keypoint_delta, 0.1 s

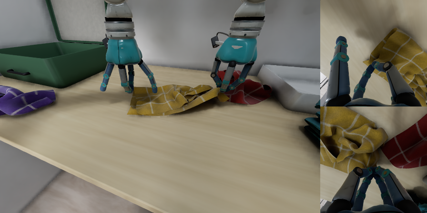R 183 151 299, 0 100 1, 86 0 -51, 0, tips 0 -6 122, 4 0 123, 0 5 122, -6 0 122. L -85 152 295, 0 100 1, 3 -1 100, 0, tips 0 4 122, 79 0 121, 0 -6 121, -69 0 124. Base. Head 2 36. Camera 1011, 0 59 81, 100 0 0

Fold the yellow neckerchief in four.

R500500500496500502504500498t500526479i464500464m500465467r535500467 L500500500500500505500500495t500507501i505500497m500492502r491500497
